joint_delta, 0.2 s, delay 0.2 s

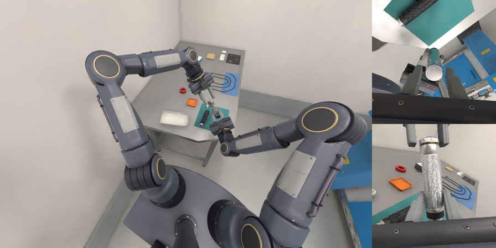R joints -16 56 11 124 -7 -72 125, 498 82 137, 82 57 -9, 54 -69 48, 29. L joints 32 34 48 86 -11 67 -112, 501 139 213, 0 -57 -82, 81 -49 34, 40. Torso joints 497. Camera 36 33 678, 49 25 -83, 46 -89 0

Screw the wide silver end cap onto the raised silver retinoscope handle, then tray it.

R500498500500500501500489 L430465384499576496954500
